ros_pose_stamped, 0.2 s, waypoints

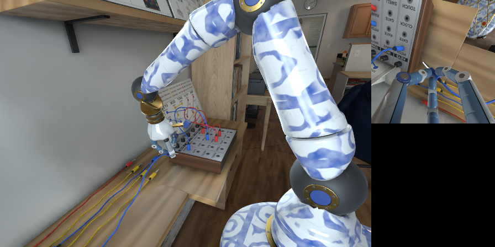R 485 -65 118, -3 -29 -96, 7 95 -30, 11, tips 0 -12 145, 13 6 146, -13 5 146. Base. Camera 120 356 459, 53 -76 -39, -83 -56 -4
pose: {position: {x: 0.4852, y: -0.0649, z: 0.1178}, orientation: {x: -0.038, y: -0.988, z: 0.149, w: 0.011}}
gripper: {position: 0.0108}
thumb: {thumb_x: 0.0000, thumb_y: -0.0117, thumb_z: 0.1454}
index: {index_x: 0.0134, index_y: 0.0059, index_z: 0.1457}
middle: {middle_x: -0.0127, middle_y: 0.0053, middle_z: 0.1459}
base: {forward: 0.0000, left: 0.0000, turn_left: 0.000}

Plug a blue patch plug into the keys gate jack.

pose: {position: {x: 0.4640, y: -0.0718, z: 0.1326}, orientation: {x: -0.087, y: -0.995, z: 0.031, w: 0.027}}
gripper: {position: 0.0000}
thumb: {thumb_x: 0.0000, thumb_y: -0.0114, thumb_z: 0.1452}
index: {index_x: 0.0099, index_y: 0.0058, index_z: 0.1447}
middle: {middle_x: -0.0085, middle_y: 0.0045, middle_z: 0.1441}
base: {forward: 0.0001, left: 0.0000, turn_left: 0.000}
